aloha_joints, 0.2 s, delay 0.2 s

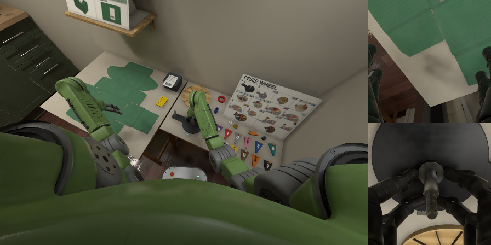R joints -23 2 27 72 136 125 81, 479 -33 26, 2 0 -100, 21 98 1, 29, tips 19 -20 146, 18 25 146, -18 9 142, -18 -10 142. L joints 42 -12 70 52 125 142 -148, 399 485 146, 0 0 -100, 64 -77 0, 126, tips 18 74 147, 18 -74 147, -18 -74 147, -18 74 147. Torso joints 724. Base. Camera 93 6 789, 43 3 -90, 8 -100 0
[0.736, -0.202, 1.220, 0.901, 2.177, 2.477, -2.576, 1.00, 0.018, 0.074, 0.147, 0.018, -0.074, 0.147, -0.018, -0.074, 0.147, -0.018, 0.074, 0.147, -0.394, 0.031, 0.475, 1.265, 2.373, 2.176, 1.409, 0.23, 0.019, -0.020, 0.146, 0.018, 0.025, 0.146, -0.018, 0.009, 0.142, -0.018, -0.010, 0.142, 0.724, 0.000, 0.000, 0.000]

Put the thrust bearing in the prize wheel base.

[0.736, -0.202, 1.221, 0.901, 2.176, 2.478, -2.576, 1.00, 0.018, 0.074, 0.147, 0.018, -0.074, 0.147, -0.018, -0.074, 0.147, -0.018, 0.074, 0.147, -0.391, 0.031, 0.483, 1.269, 2.367, 2.182, 1.394, 0.51, 0.019, -0.038, 0.147, 0.018, 0.043, 0.147, -0.018, 0.030, 0.146, -0.018, -0.030, 0.147, 0.724, 0.000, 0.000, 0.000]
